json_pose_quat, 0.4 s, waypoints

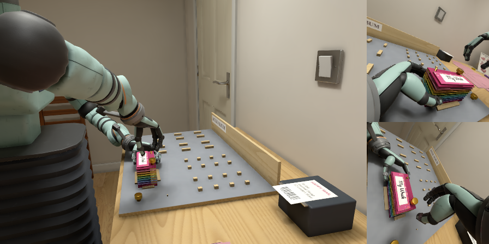R 360 -200 134, 0 0 -100, 86 51 0, 33, tips 13 17 104, 20 62 105, 5 62 105. L 363 -73 45, -11 -93 -34, -99 11 1, 58, tips 13 -4 104, 18 -74 105, 3 -74 105. Base. Camera 271 -861 392, 27 92 -27, 96 -29 -4
{"right": {"position": [0.360, -0.200, 0.134], "rotation": [0.001, 0.497, 0.868, -0.002], "gripper": 0.033, "thumb": [0.013, 0.017, 0.104], "index": [0.020, 0.062, 0.105], "middle": [0.005, 0.062, 0.105]}, "left": {"position": [0.363, -0.073, 0.045], "rotation": [0.430, 0.547, -0.610, 0.380], "gripper": 0.058, "thumb": [0.013, -0.004, 0.104], "index": [0.018, -0.074, 0.105], "middle": [0.003, -0.074, 0.105]}, "base": [0.000, 0.000, 0.000]}

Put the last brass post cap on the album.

{"right": {"position": [0.332, -0.224, 0.119], "rotation": [-0.001, 0.246, 0.969, -0.002], "gripper": 0.034, "thumb": [0.012, 0.017, 0.104], "index": [0.020, 0.063, 0.105], "middle": [0.005, 0.063, 0.105]}, "left": {"position": [0.363, -0.072, 0.045], "rotation": [0.426, 0.548, -0.612, 0.379], "gripper": 0.057, "thumb": [0.013, -0.005, 0.104]}}
